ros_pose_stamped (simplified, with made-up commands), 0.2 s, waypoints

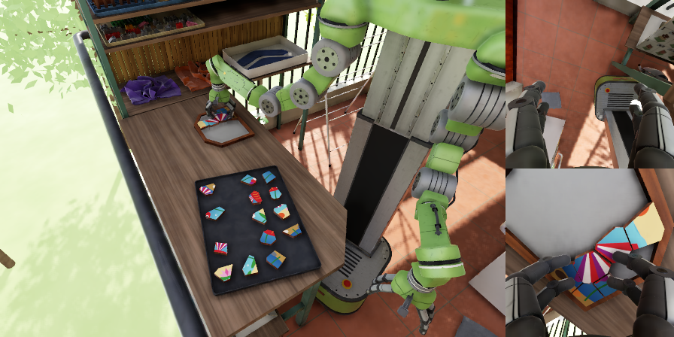R 121 -712 36, 0 0 -100, 60 -80 0, 58, tips 18 -33 134, 18 41 141, -18 32 132, -18 -30 131. L 396 289 40, 0 0 -100, 0 -100 0, 126, tips 18 74 147, 18 -74 147, -18 -74 147, -18 74 147. Base. Camera 875 202 872, -51 -48 -72, -68 73 -1
right_pose: {position: {x: 0.1206, y: -0.7123, z: 0.0357}, orientation: {x: 0.949, y: 0.316, z: 0.002, w: 0.000}}
right_gripper: {position: 0.0576}
right_thumb: {thumb_x: 0.0181, thumb_y: -0.0331, thumb_z: 0.1341}
right_index: {index_x: 0.0184, index_y: 0.0405, index_z: 0.1414}
right_middle: {middle_x: -0.0184, middle_y: 0.0324, middle_z: 0.1315}
right_ring: {ring_x: -0.0184, ring_y: -0.0299, ring_z: 0.1310}
left_pose: {position: {x: 0.3958, y: 0.2889, z: 0.0397}, orientation: {x: -1.000, y: 0.000, z: 0.001, w: 0.002}}
left_gripper: {position: 0.1261}
left_thumb: {thumb_x: 0.0184, thumb_y: 0.0740, thumb_z: 0.1466}
left_index: {index_x: 0.0184, index_y: -0.0741, index_z: 0.1465}
left_middle: {middle_x: -0.0184, middle_y: -0.0741, middle_z: 0.1465}
left_ring: {ring_x: -0.0184, ring_y: 0.0741, ring_z: 0.1465}
base: {forward: 0.0000, left: 0.0000, turn_left: 0.000}

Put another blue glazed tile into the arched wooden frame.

right_pose: {position: {x: 0.1539, y: -0.6781, z: 0.0412}, orientation: {x: 0.902, y: 0.432, z: 0.002, w: 0.000}}
right_gripper: {position: 0.0516}
right_thumb: {thumb_x: 0.0181, thumb_y: -0.0318, thumb_z: 0.1309}
right_index: {index_x: 0.0184, index_y: 0.0353, index_z: 0.1354}
right_middle: {middle_x: -0.0184, middle_y: 0.0321, middle_z: 0.1305}
right_ring: {ring_x: -0.0184, ring_y: -0.0322, ring_z: 0.1310}
left_pose: {position: {x: 0.3957, y: 0.2899, z: 0.0394}, orientation: {x: -1.000, y: 0.000, z: 0.000, w: 0.001}}
base: {forward: -0.0001, left: -0.0001, turn_left: 0.000}
